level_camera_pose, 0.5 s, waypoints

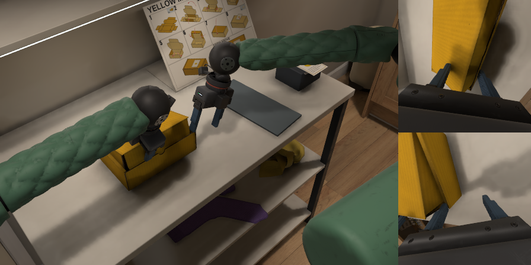R -8 769 834, -29 93 -24, 71 37 60, 81. L -178 728 712, -26 91 31, 59 41 -70, 64. Camera 841, -2 69 72, 100 3 0
R498692458471593476571537560081 L456682428474591531559541430064

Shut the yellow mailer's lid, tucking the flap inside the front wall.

R505681464474594478572534561080 L458688426480595523561531427072
